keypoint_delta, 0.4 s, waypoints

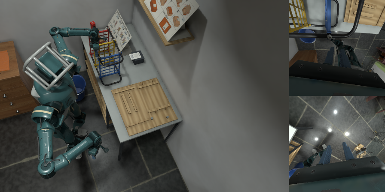R -121 1488 377, -1 96 -27, -28 -26 -93, 36. L -203 1455 1208, 4 97 -24, 26 -24 -93, 20. Base. Camera 1854, 12 86 50, 99 -14 0

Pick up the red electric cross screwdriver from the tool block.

R500500501500499500500499500 L499500501501500501501500501 B489534523
